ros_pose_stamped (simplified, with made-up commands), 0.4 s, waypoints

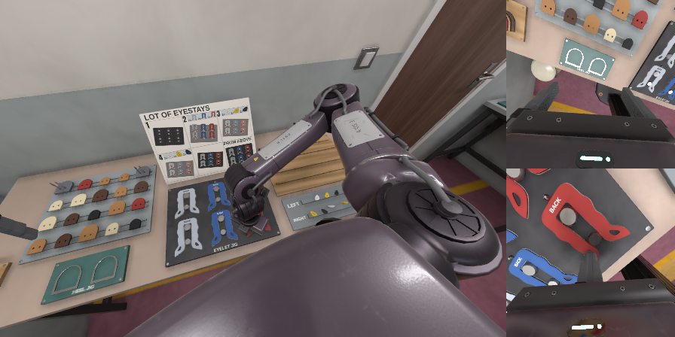R 286 -129 20, 1 -1 -100, -86 -50 0, 0. L 445 362 273, 0 0 -100, 0 -100 0, 110. Base. Head -31 53. Camera 116 -38 632, 52 -32 -80, -52 -85 0
right_pose: {position: {x: 0.2863, y: -0.1288, z: 0.0198}, orientation: {x: 0.867, y: -0.498, z: 0.004, w: 0.001}}
right_gripper: {position: 0.0000}
left_pose: {position: {x: 0.4446, y: 0.3621, z: 0.2733}, orientation: {x: 1.000, y: 0.000, z: -0.001, w: 0.001}}
left_gripper: {position: 0.1100}
base: {forward: 0.0000, left: 0.0000, turn_left: 0.000}
head: {pan: -0.548, tilt: 0.920}

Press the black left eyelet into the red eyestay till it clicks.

right_pose: {position: {x: 0.2856, y: -0.1396, z: 0.0406}, orientation: {x: 0.865, y: -0.502, z: -0.001, w: 0.002}}
right_gripper: {position: 0.0240}
left_pose: {position: {x: 0.4463, y: 0.3620, z: 0.2730}, orientation: {x: 1.000, y: 0.000, z: -0.001, w: 0.000}}
base: {forward: 0.0000, left: -0.0001, turn_left: 0.000}
